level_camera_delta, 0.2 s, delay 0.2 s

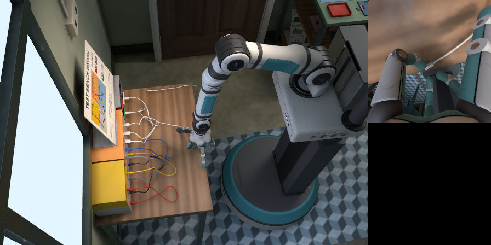R 66 1559 769, 0 100 0, 89 0 45, 30, tips 0 -23 133, 113 -36 130, 14 19 133, -14 18 133, -110 -36 132. Base. Camera 2360, 0 87 50, 100 0 0

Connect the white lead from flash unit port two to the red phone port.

R500519500500500500499t500500500i500500500m500500500r500500500l496499496 B500500500
